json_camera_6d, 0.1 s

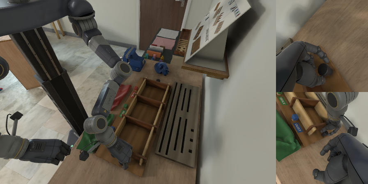R -303 243 530, 4 67 74, 99 -15 8, 22, tips 15 21 124, 15 73 126, 6 43 74, -10 41 66, -22 39 59. L -73 316 617, -1 67 74, -86 -39 34, 12, tips 1 -28 125, 30 -66 125, 7 -45 69, -9 -41 62, -22 -40 56. Base. Camera 720, 1 -68 -74
{"right": {"position": [-0.303, 0.243, 0.530], "rotation": [-0.166, -0.728, 0.666, 0.985, -0.149, 0.082], "gripper": 0.022, "thumb": [0.015, 0.021, 0.124], "index": [0.015, 0.073, 0.126], "middle": [0.006, 0.043, 0.074], "ring": [-0.010, 0.041, 0.066], "little": [-0.022, 0.039, 0.059]}, "left": {"position": [-0.073, 0.316, 0.617], "rotation": [-0.514, 0.630, -0.582, -0.858, -0.386, 0.340], "gripper": 0.012, "thumb": [0.001, -0.028, 0.125], "index": [0.030, -0.066, 0.125], "middle": [0.007, -0.045, 0.069], "ring": [-0.009, -0.041, 0.062], "little": [-0.022, -0.040, 0.056]}, "base": [0.000, 0.000, 0.000]}

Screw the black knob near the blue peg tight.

{"right": {"position": [-0.304, 0.243, 0.530], "rotation": [-0.166, -0.727, 0.667, 0.985, -0.149, 0.082], "gripper": 0.023, "thumb": [0.015, 0.021, 0.124], "index": [0.015, 0.074, 0.126], "middle": [0.006, 0.043, 0.074], "ring": [-0.010, 0.041, 0.066], "little": [-0.021, 0.039, 0.059]}, "left": {"position": [-0.073, 0.316, 0.616], "rotation": [-0.515, 0.630, -0.582, -0.857, -0.386, 0.341], "gripper": 0.020, "thumb": [0.017, -0.022, 0.124], "index": [0.014, -0.071, 0.125], "middle": [0.007, -0.045, 0.069], "ring": [-0.009, -0.041, 0.062], "little": [-0.022, -0.040, 0.056]}, "base": [0.000, 0.000, -0.001]}
